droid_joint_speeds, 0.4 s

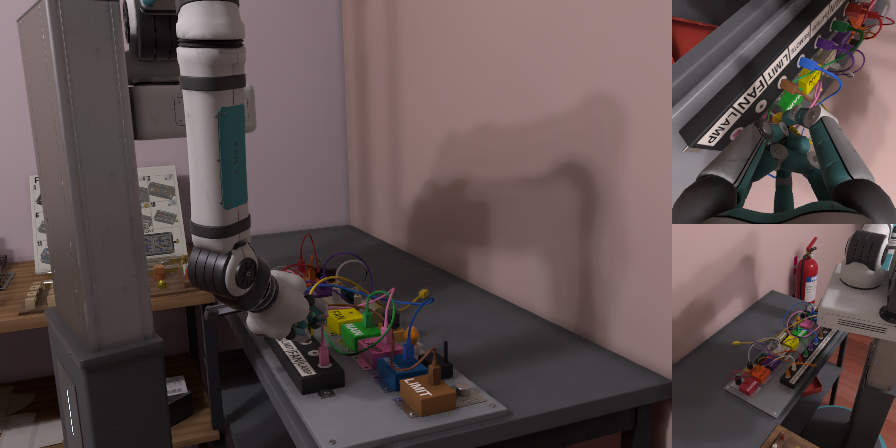R joints 102 73 115 -127 -49 28, 166 -224 95, 70 41 -59, 71 -27 65, 16, tips 0 11 130, 11 -5 145, -14 -19 84, -8 11 146, 15 8 111. Torso joints 937. Base. Camera -311 -1045 445, 54 82 -19, 83 -56 -4

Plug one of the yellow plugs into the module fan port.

[0.01, 0.06, -0.06, -0.02, -0.02, 0.01, 0.92, 0.000, 0.000, 0.000, 0.000, 0.000, 0.000, 0.000, 0.000, 0.000, 0.000, 0.000, 0.000, 0.000, 0.000, 0.000, 0.000, 0.000, 0.000, 0.000]
